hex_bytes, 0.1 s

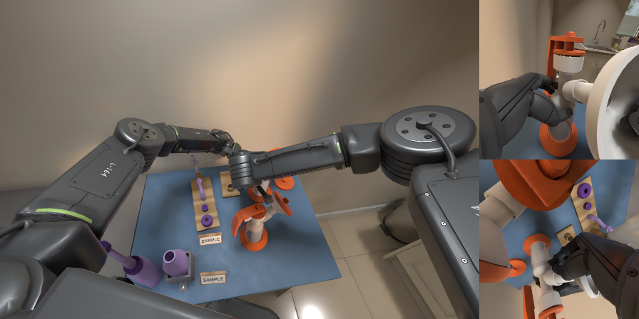R 54 507 352, 58 54 61, -68 73 1, 0, tips 11 35 102, 20 39 104, 5 42 106, -8 34 49, -18 34 46. L 77 557 407, 40 65 -64, -87 7 -48, 37, tips 19 -22 103, 23 -72 106, 5 -71 106, -8 -36 47, -18 -35 43. Base. Camera 660, 0 76 65, 100 0 0

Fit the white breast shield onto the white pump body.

7FF80480D800800800FFF800800800800800800800800800800800800800800800800800800800800800B98800800800800800800800800800800800800800800800800800800
